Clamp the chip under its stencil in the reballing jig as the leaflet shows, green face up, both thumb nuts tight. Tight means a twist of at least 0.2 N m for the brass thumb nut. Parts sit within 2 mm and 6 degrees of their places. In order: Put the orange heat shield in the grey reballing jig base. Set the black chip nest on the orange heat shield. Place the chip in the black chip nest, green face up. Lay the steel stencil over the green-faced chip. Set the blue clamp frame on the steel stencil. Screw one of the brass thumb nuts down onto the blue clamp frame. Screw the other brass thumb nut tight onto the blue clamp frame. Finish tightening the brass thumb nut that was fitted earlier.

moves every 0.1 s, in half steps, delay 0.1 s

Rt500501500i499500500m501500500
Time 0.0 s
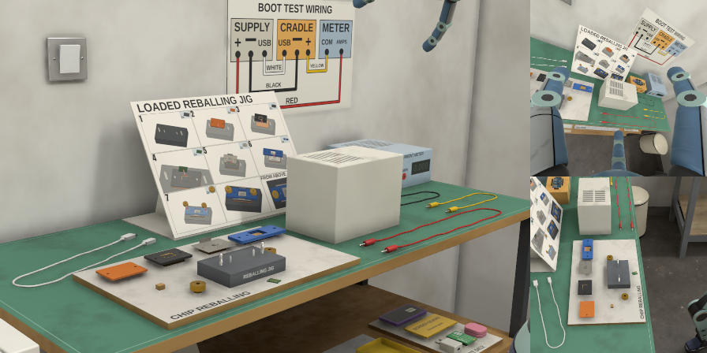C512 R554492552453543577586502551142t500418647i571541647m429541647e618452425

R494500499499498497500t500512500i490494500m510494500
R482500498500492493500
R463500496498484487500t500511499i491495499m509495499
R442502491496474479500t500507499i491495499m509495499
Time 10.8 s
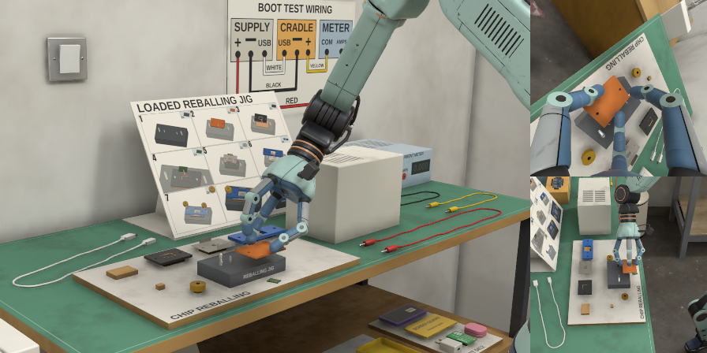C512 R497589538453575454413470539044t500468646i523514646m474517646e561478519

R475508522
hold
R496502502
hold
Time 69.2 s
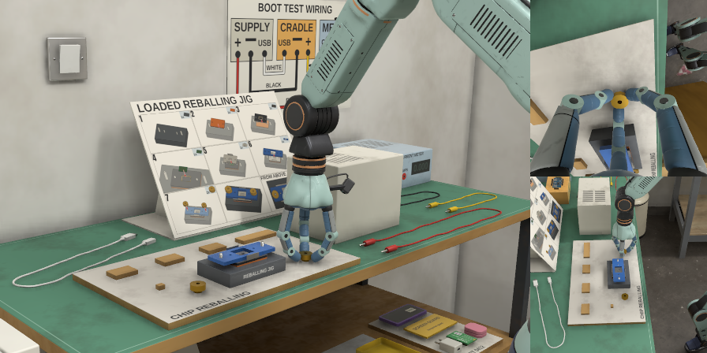C512 R519604562499600500504500400022t500483646i517510646m483510646e558477516

hold
hold
R500492500t500505498i494496497
R500482500
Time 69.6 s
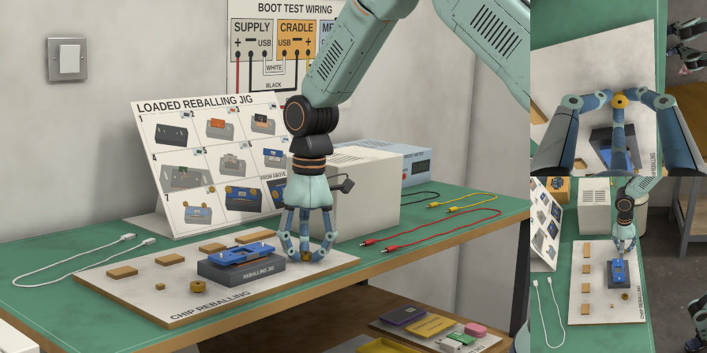C512 R519604562499600500504500400022t500482646i517510646m483509646e558477516

R500466500m506497497
R497454498498496499500
R484448492498486499500i494496497
R469454486500474500500
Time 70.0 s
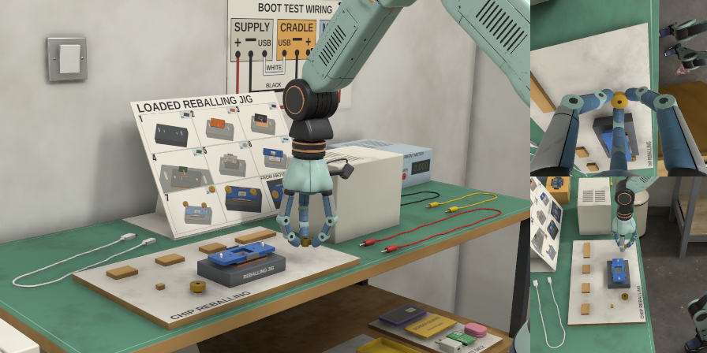C512 R518596562499600500507500400022t500482646i517510646m483509646e560474513

R451468477500458500500i493496497
R437482469500446500500m507497497
R433494468500444500500t500506498m507496497
R442502472500450500500i493495497
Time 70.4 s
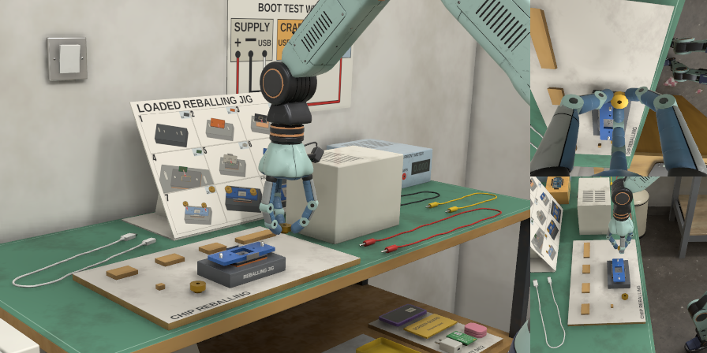C512 R507589556499600500539500408021t500483646i517510646m484509646e558472509

R460506480500464500500
R478508489499480502500
R490504496499492502500
hold
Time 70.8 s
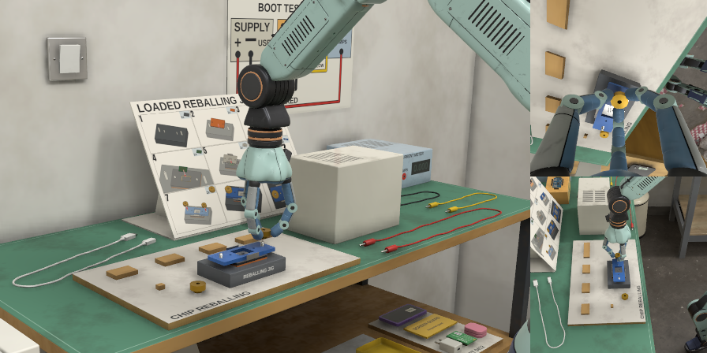C512 R499591552499600500559500419021t500483646i517510646m483509646e553475507

R500500500
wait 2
R500502500
R500504500
R501506498
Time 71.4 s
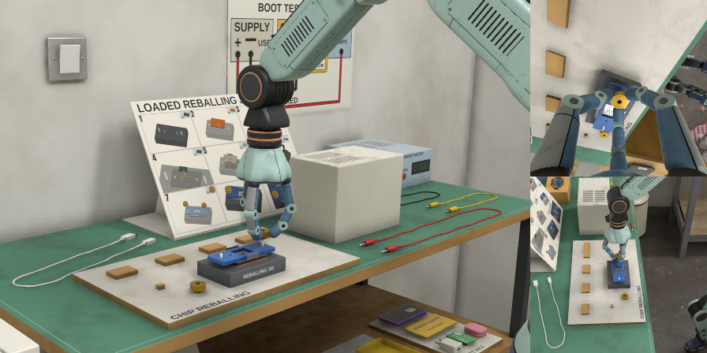C512 R499591552499600499559500419021t500483646i517510646m483509646e553475507

R501508498
R500510500503500499500
R500510500
hold
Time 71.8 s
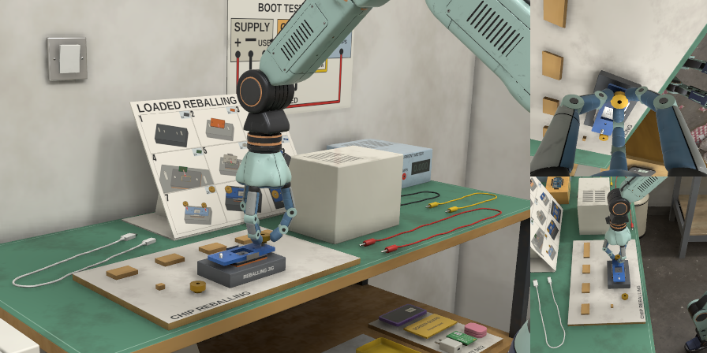C512 R499593552499600501559501419021t500483646i517509646m483509646e552476508

R500504500
hold
hold
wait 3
R500502500500546500500
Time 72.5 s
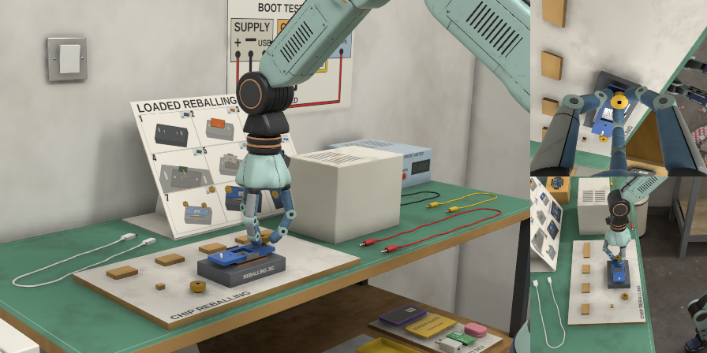C512 R499593552499600501559501419021t500483646i517509646m483509646e552476508

R500502500499592502500
R500502500499608502500
R500502500500610500500
R500502500500610500500i492497496m507497497
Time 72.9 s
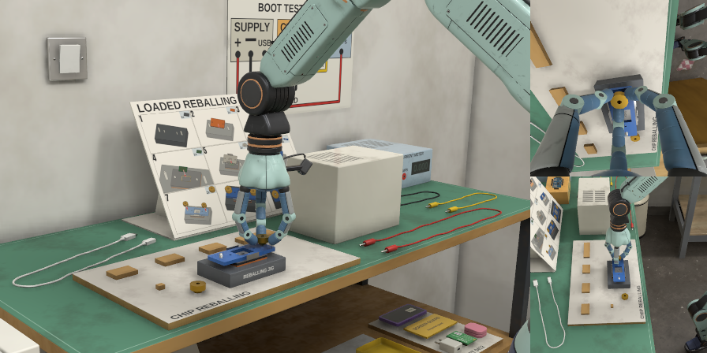C512 R499594552499600501499501400021t500483646i517509646m484509646e552476508

R500502500500610500500
R498502499500610500500
R498502499499610502500
R498502499499610502500
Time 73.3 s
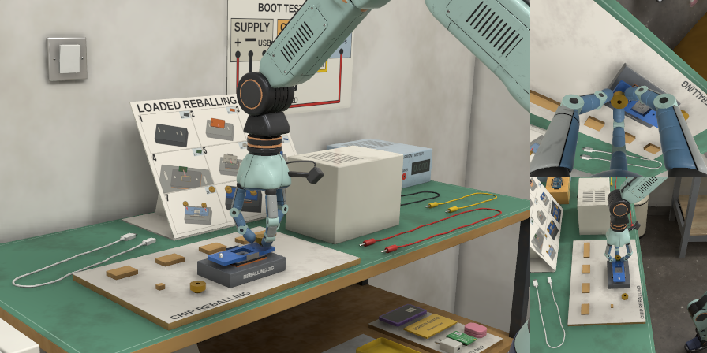C512 R499594552499600501426500432021t500482646i518509646m484510646e552476508

R498502499500610500500i492498497m505496497
R498502499500608500500
R498502499499610502500
R497502501499608502500
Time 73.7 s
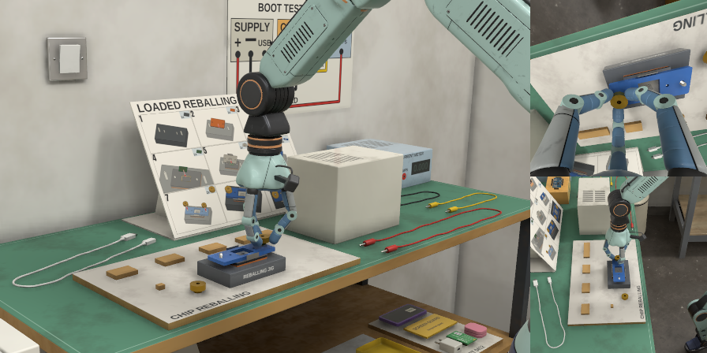C512 R500594552499600501400499508021t500482646i517509645m483509645e552476508

R497502501500610500500
R497502501500610500500
R497502501499608502500
R497502501499610502500
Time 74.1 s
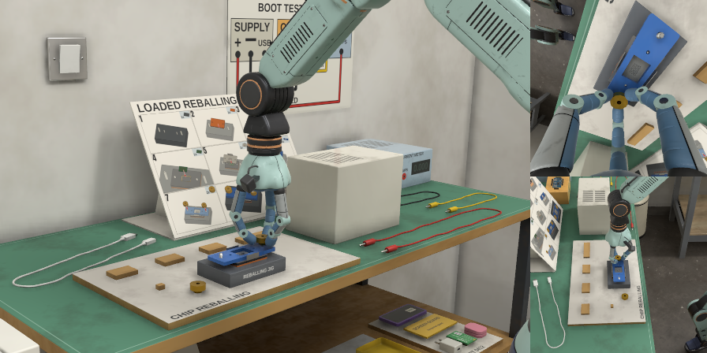C512 R500594552500600500438500579021t500482646i516509645m483509645e552476508

R499502502500610500500
R499502502502610501500
R499502502502608501500
R499502502500610500500
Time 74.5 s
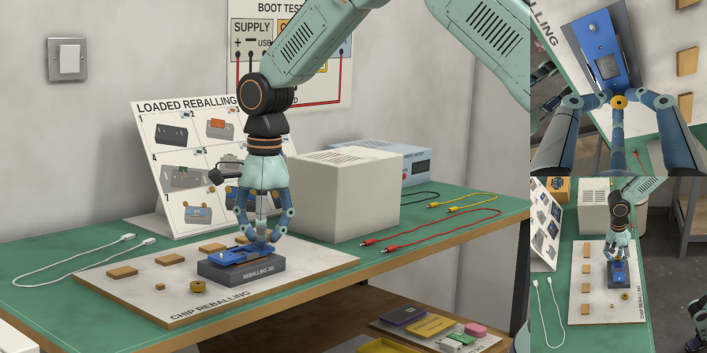C512 R499594552499600501516500599021t500482646i516510645m483509645e552476508

R499502502500608500500
R499502502500608500500i494496498m507497498
R499502502500610500500
R501502503500608500500
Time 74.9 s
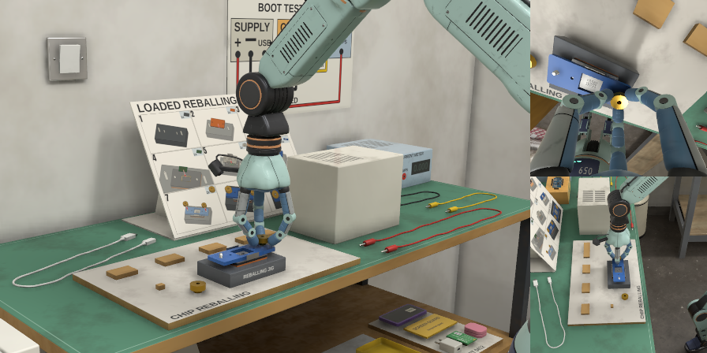C512 R499594552500600500583500556021t500483646i517509646m483509646e552476508

R501502503500610500500
R502502501500608500500
R502502501500600500500t500505498i494498498m505497498
R500502500500562500500t500502499i498499499m502499499
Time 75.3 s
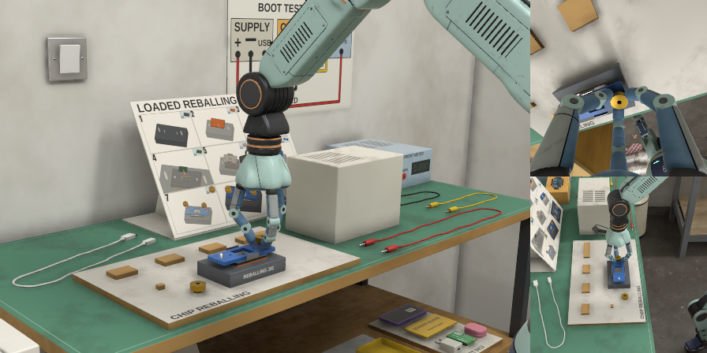C512 R499594552499600500598501478021t500482646i517509646m483509646e552476508

R500502500501524498500t500499500i501501500m499501500
Rt500497500i503502500m497502500
R502502501500500500500t500497500
hold
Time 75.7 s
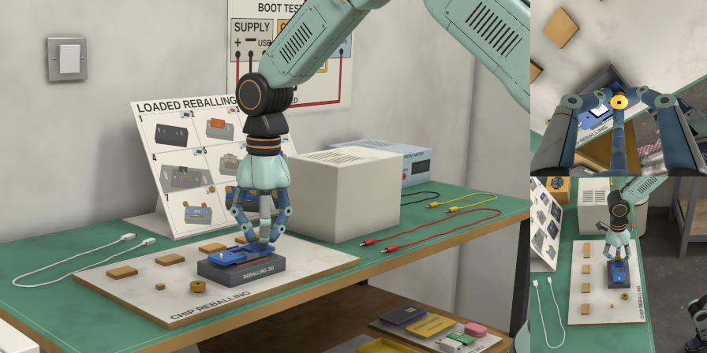C512 R499594552500600500591500459026t500480647i519510646m482510646e552477508

R500500500500492500500i499500500m500499500
R498500499500454500500t500498500i499500500m500500501
R500500500500414500500i500500501
R500500500500394500500
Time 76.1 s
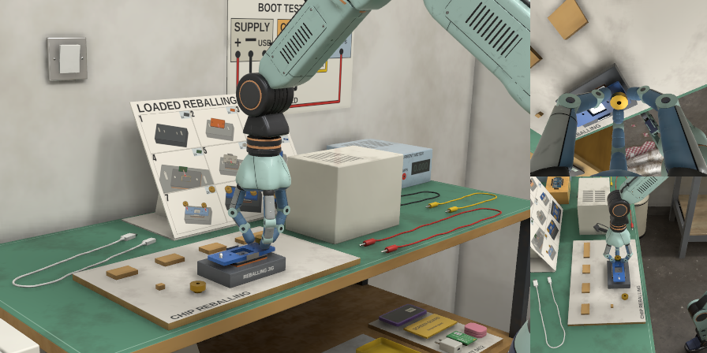C512 R499594552500600500598500482028t500478647i519511646m481511646e552477508

R500500500500392500500
R500500500500392500500
R500500500500390500500
R500500500500392500500
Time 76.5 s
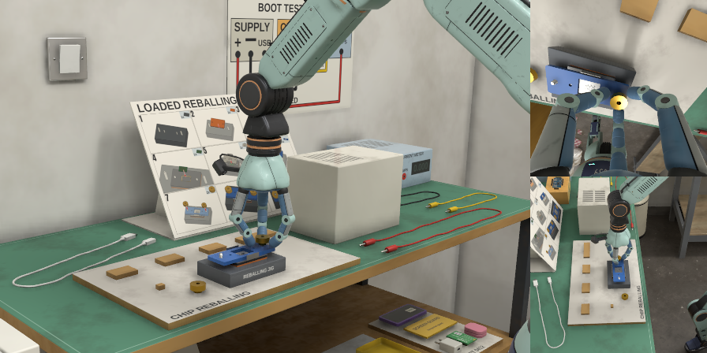C512 R499594552500600500580500560030t500477647i520511647m480511647e552477508

R500500500500394500500
R500500500500392500500
R500500500500390500500
R500500500500392500500
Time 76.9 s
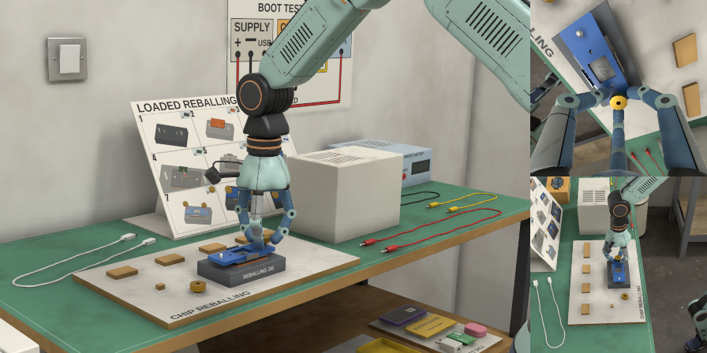C512 R499594552499600501511499599030t500477647i520511647m480511647e552476508

R500500500500392500500
R500500500500392500500
R500500500500390500500
R500500500501390498500
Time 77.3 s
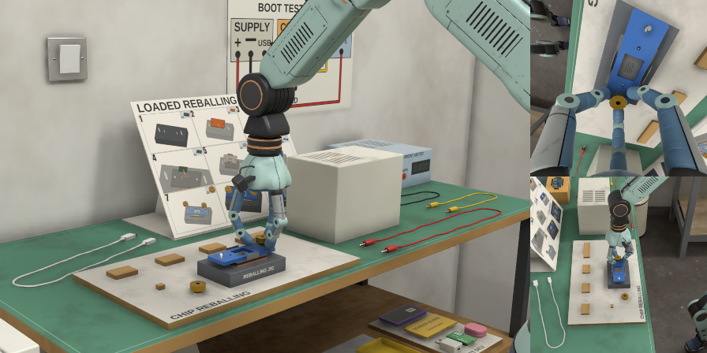C512 R499594552499600501434499575030t500477647i520511647m480511647e552476508

R500500500501392498500
R500502500498392499500
R500502500498392499500
R499500502500394500500
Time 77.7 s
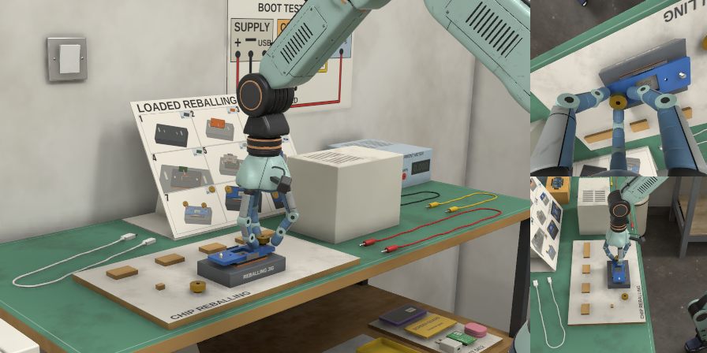C512 R499594552499600500400499504030t500477647i520511647m480511647e552476508

R500498500500390500500
R500500500500392500500
R500500500500392500500
R500500500500392500500
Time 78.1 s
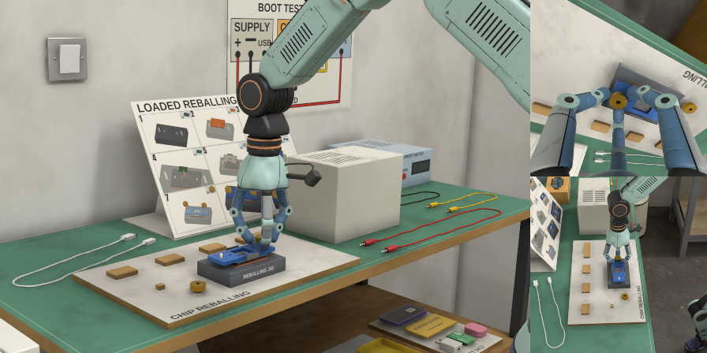C512 R499594552499600500429499429030t500477647i520511647m480511647e552477508

R500500500502390501500
R500500500502390501500
R500500500500394500500
R500500500501392498500
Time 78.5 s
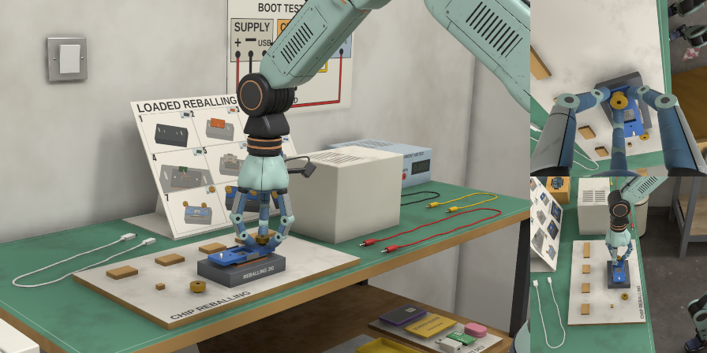C512 R499594552499600500504500400030t500477647i520511647m480511647e552476508

R500500500501398498500
R500500500500436500500
hold
R502500501500496500500
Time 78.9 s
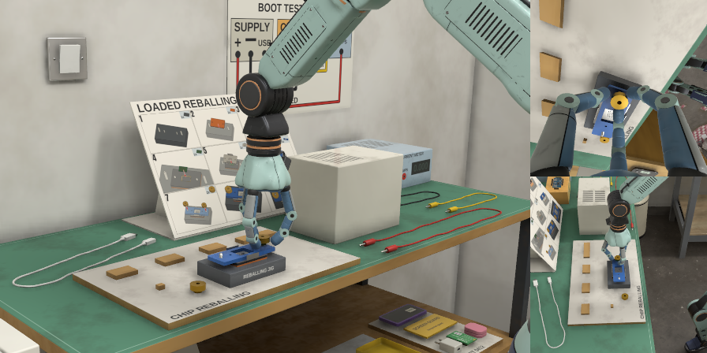C512 R499594552499600500559501419030t500477647i520511647m480511647e551477508

Rt500505500i494497500m505497500
hold
Rt500505500m505497499
Rt500501500i497499499m502499499
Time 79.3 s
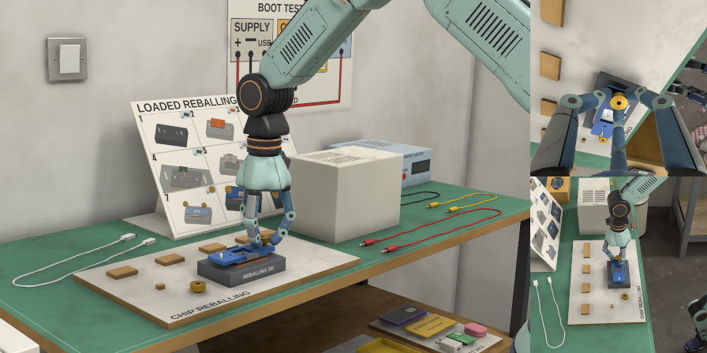C512 R499594552500600500559501419023t500481647i517509648m483510648e552477508

Rt500503499i493496497m507496497
Rt500507497i489494494m511494495
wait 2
R498500499500546500500
R498500499500592500500
R500500500500608500500i490496495m509494495
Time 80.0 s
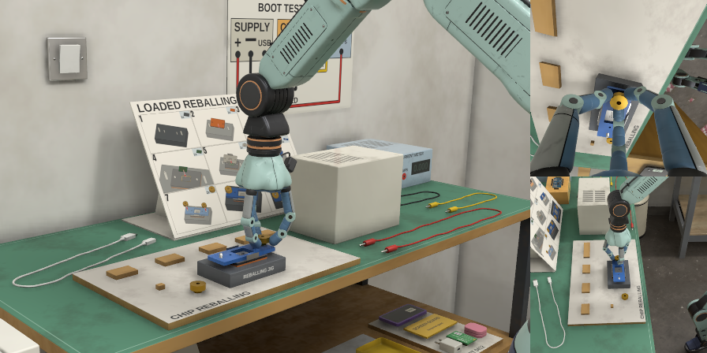C512 R499594552500600500539500408021t500482647i517508647m484509647e552477508

R500500500500610500500
R500500500500610500500
R500500500500608500500
R500500500500610500500
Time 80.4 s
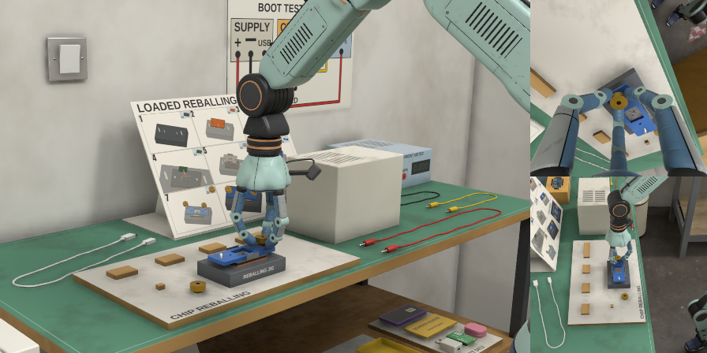C512 R499594552500600500459500409021t500482647i517508647m484509647e552477508

R500500500500610500500
R500500500500608500500
R500500500500610500500
R498500499500608500500
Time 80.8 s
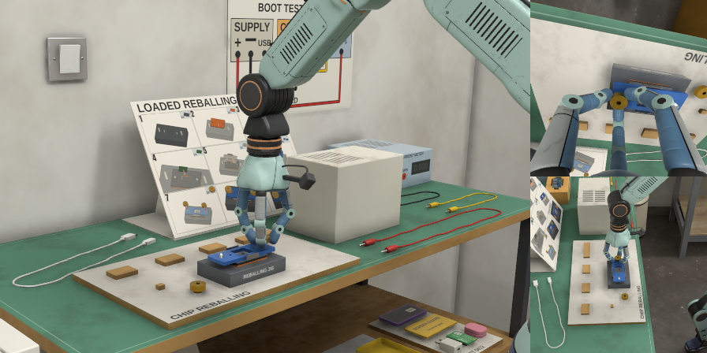C512 R499594552500600500405500468021t500482647i517508647m484509647e552477508

R497500501500610500500
R499500502502608501500
R500500500502610501500
R500500500499610502500
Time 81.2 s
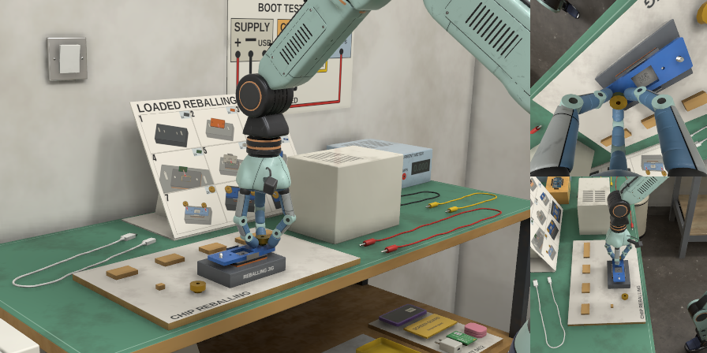C512 R499594552500600501412499548021t500481647i516508647m484509647e551477508

R500500500499608502500
R500500500500608500500
R500500500500610500500
R500500500500608500500
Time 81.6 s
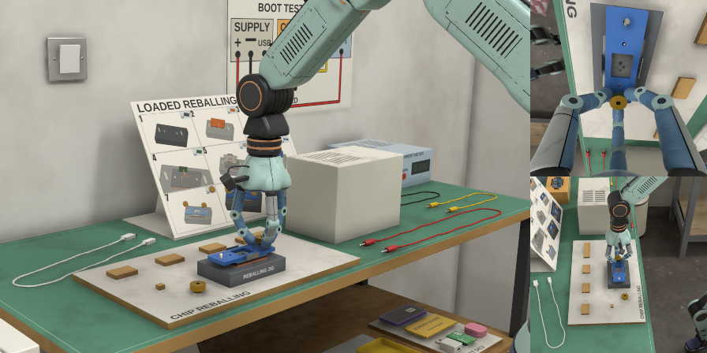C512 R499594552500600500476500597021t500481647i516508647m483509647e551477508

R500500500500608500500
R500500500500608500500
R500500500502608501500i490497496m509495496
R500500500502608501500
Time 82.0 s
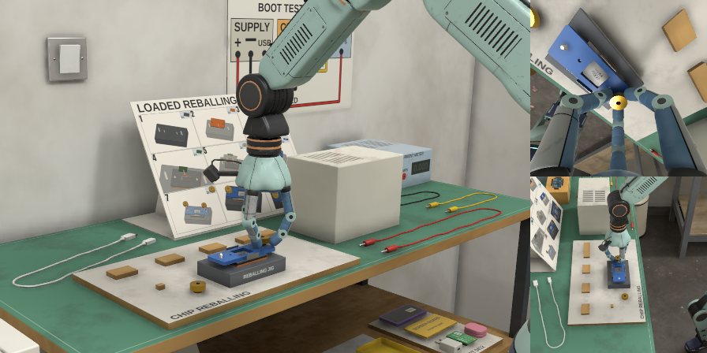C512 R499594552500600500554500584021t500481647i516509647m483509647e551477508

R500500500500610500500
R500500500500610500500
R500500500500608500500
R500500500500610500500
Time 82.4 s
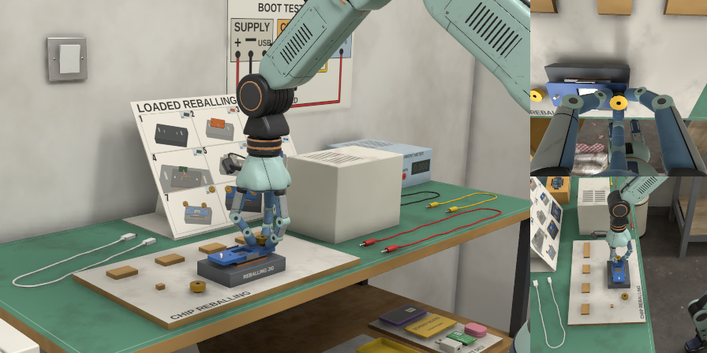C512 R499594552499600500598500518021t500482647i516509647m484509647e552477508

R500500500500602500500t500505497i493497497m507496497
R500500500500564500500t500502499i498499499m502499499
Rt500499500i501501500m499500500
Rt500497500i502502500m497501500
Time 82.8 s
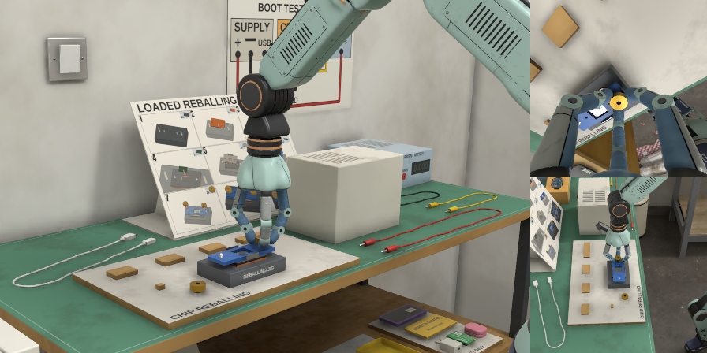C512 R499594552499600500591501460022t500481646i517509647m483510647e552477508

Rt500496500i503502500m496502500
hold
Rm498501500
hold
R500500500500494500500
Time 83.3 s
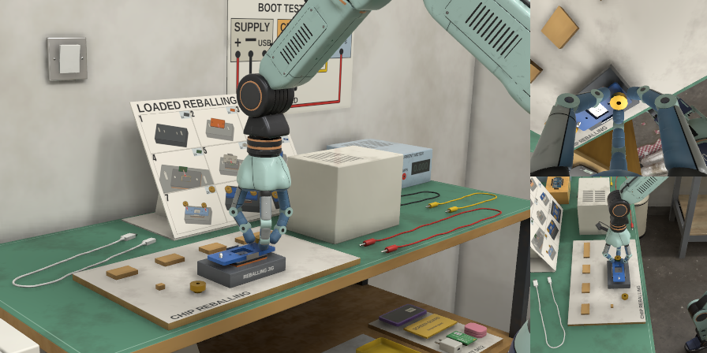C512 R499594552499600500592501460030t500477647i520511647m480511647e552477508

R500500500500456500500
R500500500500414500500
R500500500500394500500
R500500500500390500500
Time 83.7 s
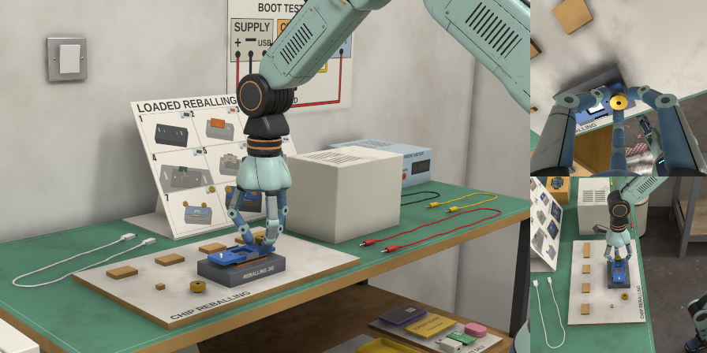C512 R499594552499600500600501491030t500477647i520511647m480511647e552477508

R500500500500390500500
R500500500500390500500
R500500500500392500500
R498500499500392500500
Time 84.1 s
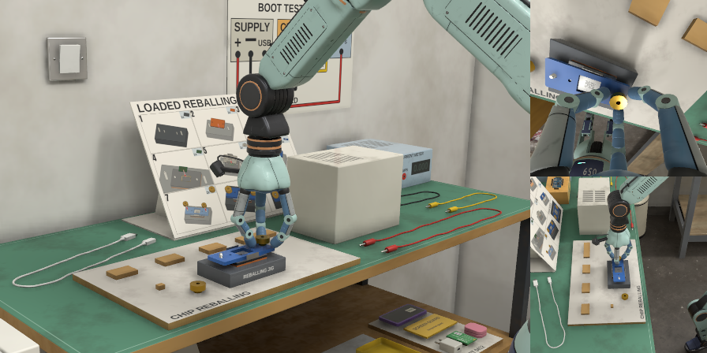C512 R500594552500600500574500568031t500477647i520514647m480511647e552477508

R496500500500390500500i501496499
R496500500500390500500i502496499
R500500500500390500500
R502500501500392500500i501499500
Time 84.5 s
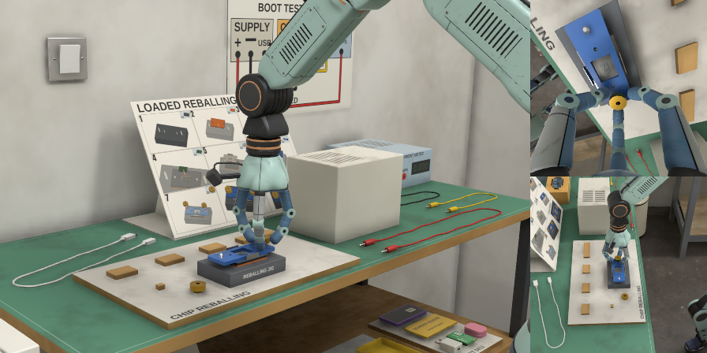C512 R499594552500600501501499600030t500477647i519512646m480511647e551477508

R500500500500390500500
R500500500498392499500
R500500500498390499500
R500500500500390500500
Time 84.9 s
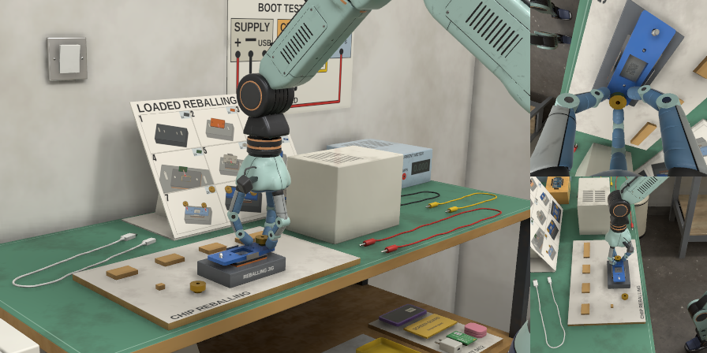C512 R499594552499600500427499569031t500477647i521511646m480511647e552477508

R500500500500394500500
R500500500500392500500
R500500500500390500500
R500500500501392498500
